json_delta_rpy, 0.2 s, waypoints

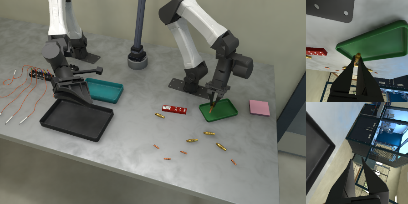R 424 33 141, 54 75 -38, -9 50 86, 22. L 151 422 39, 51 -1 -86, 1 100 -1, 11. Camera 861 480 763, -62 -29 -73, -42 91 0

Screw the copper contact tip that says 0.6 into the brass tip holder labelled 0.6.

{"right": {"position": {"x": 0.0, "y": 0.1, "z": 0.7}, "rotation": {"roll": 0.3, "pitch": 0.1, "yaw": -0.1}}, "left": {"position": {"x": -4.5, "y": 3.9, "z": -16.8}, "rotation": {"roll": -0.3, "pitch": 0.1, "yaw": 2.6}, "grip": 0.08}}
